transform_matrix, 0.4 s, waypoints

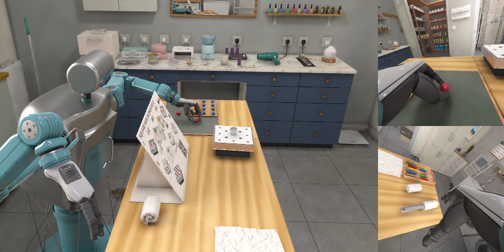R 466 -553 1072, 0 0 -100, 87 -50 0, 96, tips 15 -12 123, 21 106 124, 4 106 125. L 477 466 863, 50 -32 -80, -70 -70 -16, 9, tips 15 -29 124, 15 -63 125, 7 -44 67. Base. Camera 836 -1047 1588, -23 87 -44, 97 26 1
right matrix: 0.501 0.865 0.000 0.466 0.865 -0.501 -0.001 -0.553 -0.001 0.000 -1.000 1.072; gripper: 0.096; thumb: 0.015 -0.012 0.123; index: 0.021 0.106 0.124; middle: 0.004 0.106 0.125
left matrix: 0.512 -0.697 0.503 0.477 -0.639 -0.700 -0.319 0.466 0.574 -0.159 -0.803 0.863; gripper: 0.009; thumb: 0.015 -0.029 0.124; index: 0.015 -0.063 0.125; middle: 0.007 -0.044 0.067
base: 0.000 0.000 0.000

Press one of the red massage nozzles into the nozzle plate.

right matrix: 0.501 0.865 0.000 0.465 0.865 -0.501 -0.001 -0.553 -0.001 0.000 -1.000 1.072
left matrix: 0.446 -0.806 0.389 0.479 -0.822 -0.541 -0.178 0.467 0.354 -0.240 -0.904 0.868; gripper: 0.000; thumb: 0.016 -0.033 0.123; index: 0.016 -0.059 0.124
